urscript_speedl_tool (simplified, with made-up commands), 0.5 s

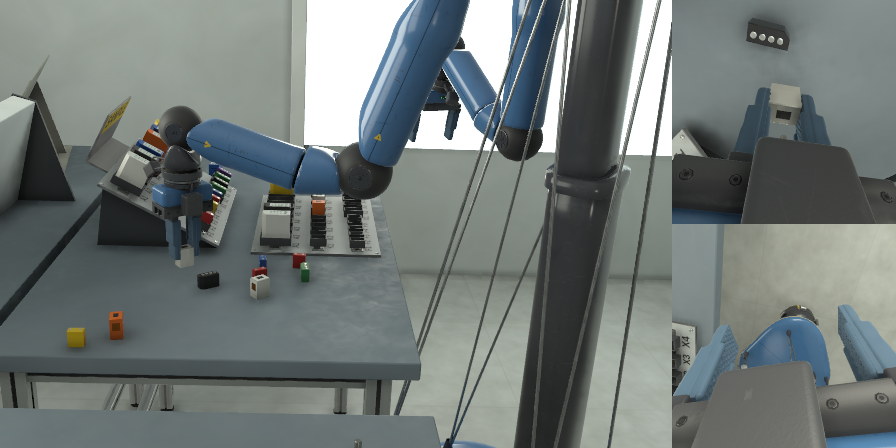R 250 445 1906, -9 98 18, 92 2 39, 94. L -254 534 1313, -1 100 0, -80 -1 -60, 26. Base. Camera 588, 1 34 94, 100 -4 0

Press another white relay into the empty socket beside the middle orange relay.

right: speedl(in_tool([0.000, 0.000, 0.000, 0.00, 0.00, 0.00]), a=5)
right: rq_move(0)
left: speedl(in_tool([0.100, -0.249, -0.025, 0.01, -0.01, 0.39]), a=5)
left: rq_move(255)
set_base([0.000, 0.000, 0.000])
